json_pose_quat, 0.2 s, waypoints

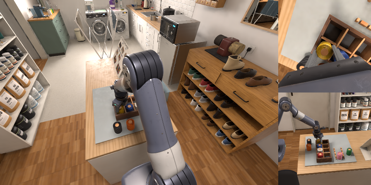R 546 108 98, 12 12 -98, 71 -71 0, 51. Base. Camera 20 130 749, 68 -21 -70, -29 -96 0
{"arm": {"position": [0.546, 0.108, 0.098], "rotation": [0.032, -0.920, -0.381, -0.081], "gripper": 0.051}, "base": [0.000, 0.000, 0.000]}

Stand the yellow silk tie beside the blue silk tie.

{"arm": {"position": [0.546, 0.108, 0.088], "rotation": [0.032, -0.920, -0.381, -0.082], "gripper": 0.045}}
